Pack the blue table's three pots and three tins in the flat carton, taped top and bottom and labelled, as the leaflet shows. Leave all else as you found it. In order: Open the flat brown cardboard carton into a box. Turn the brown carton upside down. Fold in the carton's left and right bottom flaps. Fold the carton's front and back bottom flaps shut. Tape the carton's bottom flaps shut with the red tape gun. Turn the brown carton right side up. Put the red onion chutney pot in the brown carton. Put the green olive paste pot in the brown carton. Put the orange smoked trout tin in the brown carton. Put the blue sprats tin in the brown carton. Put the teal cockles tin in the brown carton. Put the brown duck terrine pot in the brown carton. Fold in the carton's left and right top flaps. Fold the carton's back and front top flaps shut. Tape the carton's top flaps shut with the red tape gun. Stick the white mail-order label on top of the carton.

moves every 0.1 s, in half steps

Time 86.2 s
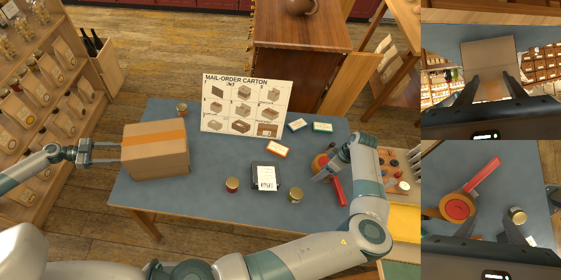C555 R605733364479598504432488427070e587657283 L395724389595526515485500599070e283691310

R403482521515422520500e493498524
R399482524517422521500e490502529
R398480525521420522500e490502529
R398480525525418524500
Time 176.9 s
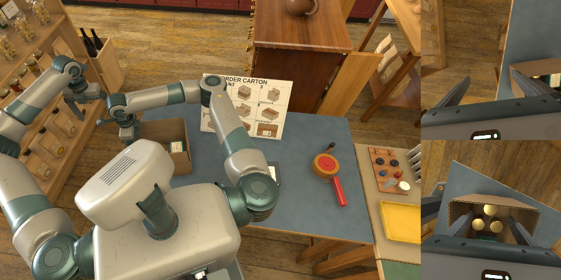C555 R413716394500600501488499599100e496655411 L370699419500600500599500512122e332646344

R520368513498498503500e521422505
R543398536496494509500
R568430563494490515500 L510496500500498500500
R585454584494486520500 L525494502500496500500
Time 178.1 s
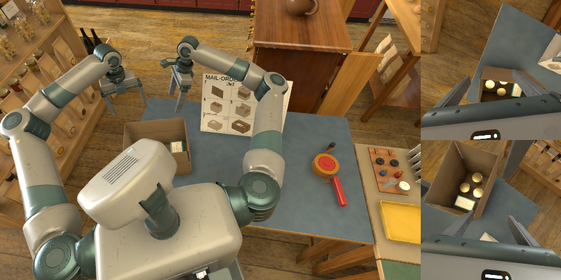C555 R454694437467593486465502594100e549654412 L407692424499600500591501541122e352642360

R584492590495486521500 L517494500
R570494574496488517500
R546496550499492512500
R522498525
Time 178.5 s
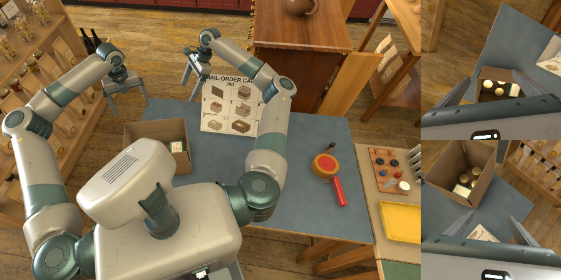C555 R466694450459589481459500591100e557657410 L408692425500600500591500541122e354641361

hold
hold
hold
R499498497500500500500
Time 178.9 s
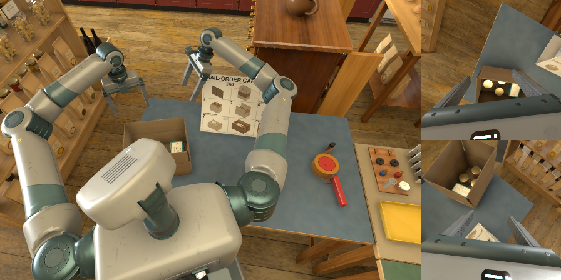C555 R467694451459589482459499591100e557657410 L408691424500600500591500541122e354641361

hold
B497506495
B492517486
B486529477
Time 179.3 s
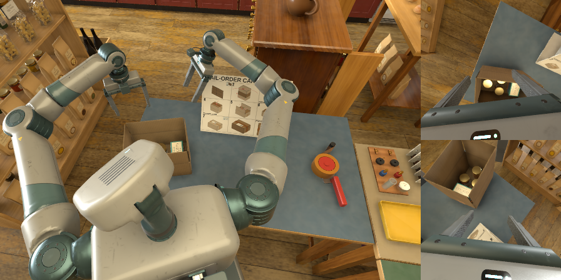C555 R469694448458589482461500592100e557657406 L410692424500600500592501539122e353641361

B481538469
B477547463
B475553458
B474556454
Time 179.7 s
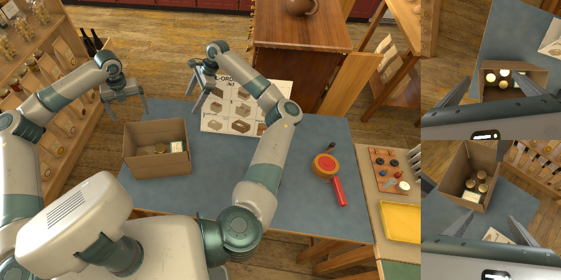C555 R471693430456589488472499596100e555657381 L409691413500600500596500528122e347641358

B474556454
B475554456
B477550460
B480543465
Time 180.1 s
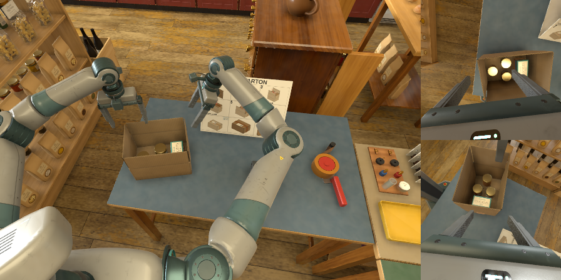C555 R473693413455589493485499599100e550657352 L409691403500600500599500515122e341641357

B484533473
B489521482
R504500501 B495510491
hold
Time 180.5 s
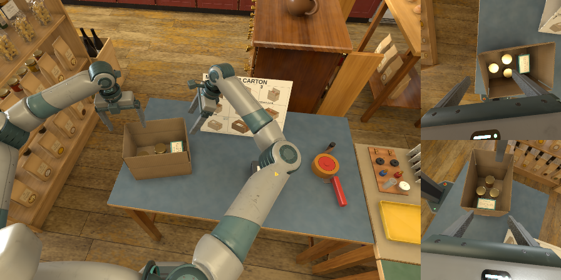C555 R473693406455589496489499599100e546657339 L409691400500600500599500510122e338641357

hold
hold
L497496493
hold
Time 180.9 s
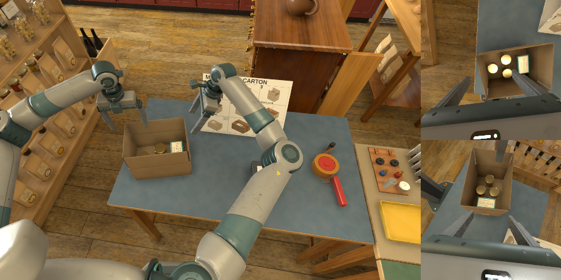C555 R474693407455589495489500599100e546657339 L410692400500600500599500510122e338641357

hold
hold
hold
hold
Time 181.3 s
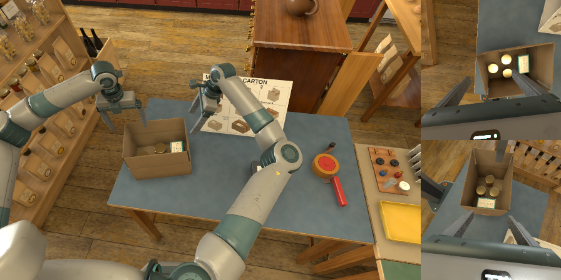C555 R473694407455589495489500599100e546657339 L410692400500600500599500510122e338641357

hold
hold
R498498496500500500460 L499524494500500500488
R498498499500500500460 L501548488
R498498499500500500460 L504560466500498500500
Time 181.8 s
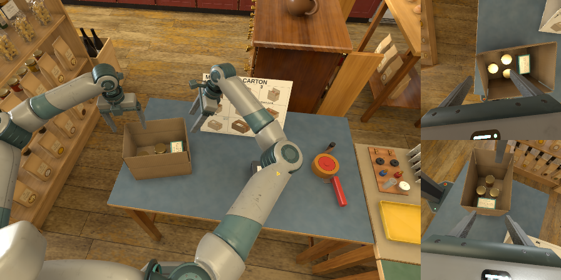C555 R473694407455589495489500599070e546657339 L410695400500600500599500511110e338644357

R497498498500500500460 L505550446
R498496496500500500460 L505540431
R498496496500500500460 L504536426
R498496496500500500479 L507534422
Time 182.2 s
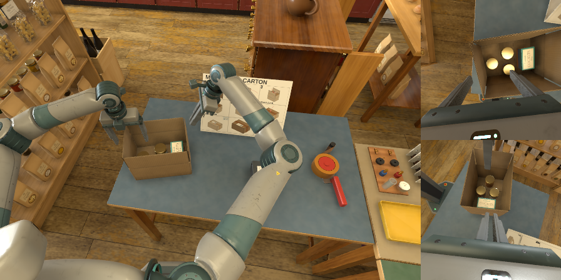C555 R473693407454589495489500599011e546657339 L411703391500600501599500511110e333649356

L509534422e482522495
L509528422498500499500
L507520422
L507512437
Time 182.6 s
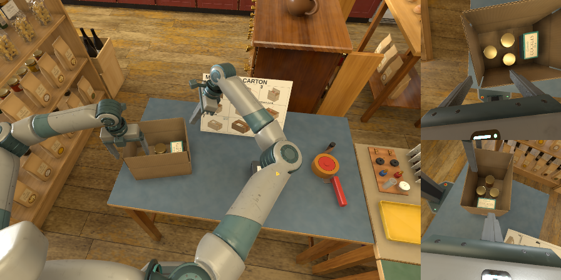C555 R473693407454589495489500599000e546657340 L413710375500600501599500511110e330653356

R499498497 L503508456
L501504481
L497500508
L492494558
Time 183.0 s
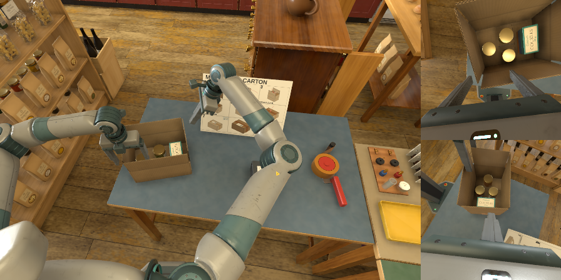C555 R473693407454589495489500599000e546657340 L413711371500600501599500512110e330654355

L485492604
L482490637
L479490645e538484511
L480492641
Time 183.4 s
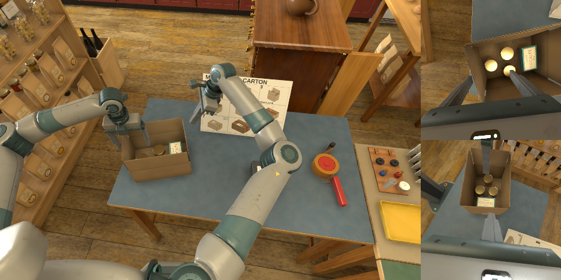C555 R473693407454589495489500599000e546657340 L411710393500600499599500511110e335653357

L480494629
L484502605
L487508583
L490508554
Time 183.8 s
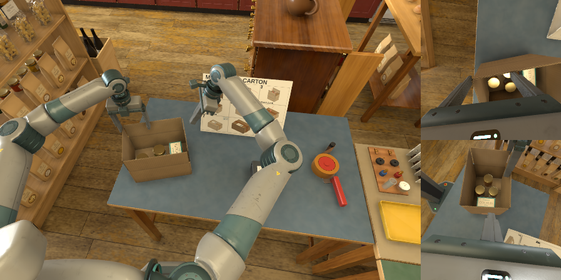C555 R474694407454589495489500599000e546657339 L409710413500600498599500511110e343651359

R497500498 L491506530
R497524498 L495502504
R497552498 L499502480
R497578498 L504500447
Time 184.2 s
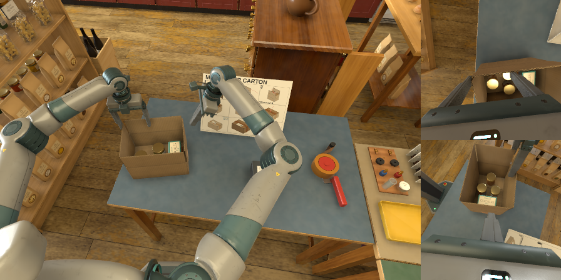C555 R473698407454589495489500599000e546659339 L408711416500600500599500511110e344652359

R497588498 L508500421
R492576497501500498500 L512500414e468508493
R486556495 L516500426e481502497
R473530494e483516510 L524498454
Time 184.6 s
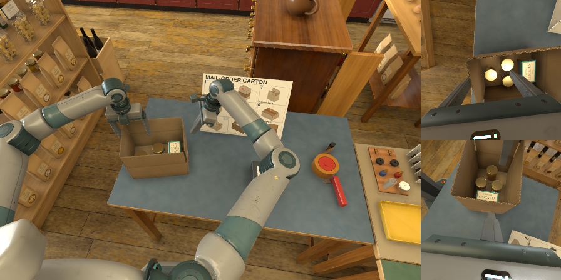C555 R472711407455589495489500599000e546666338 L410711403500600501599500511110e338652357

R460516492e478512514 L532500481
R454504493e477498516 L536498497
R453512490 L536502500
R458516494 L536502500
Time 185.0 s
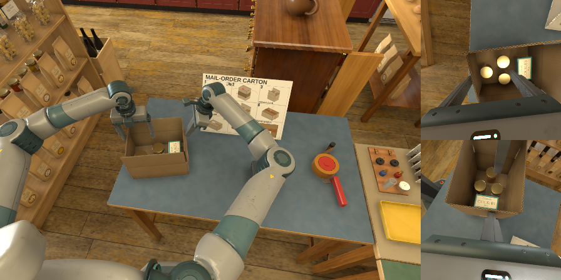C555 R465715406455589495489500599000e544668340 L415712401500600500599500512111e342652358

R463518494 L536504500
R473514494 L526502501
hold
hold
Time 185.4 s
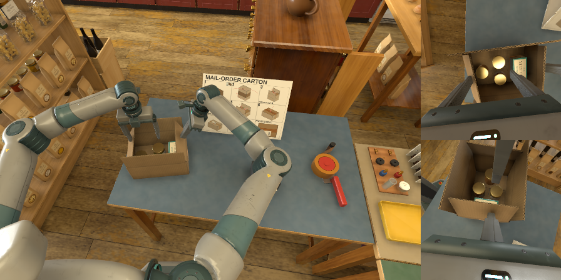C555 R461717406455589495489500599000e542669341 L420713401499600500599501511111e346652359

hold
R480508494 L513502499
R468516493 L524508500
R458522491 L533514501
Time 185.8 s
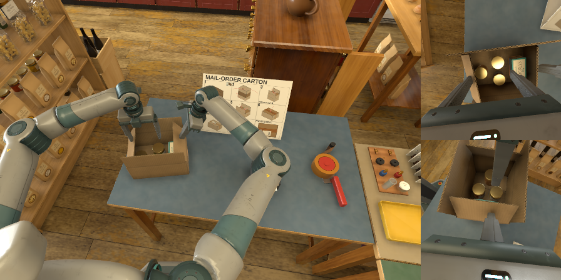C555 R460718405455589496489500599000e541670341 L421713401499600500599501512111e348653359

R457524492 L537520503
R464524493 L535524502
R473522494 L533528501
R486520495 L529532500
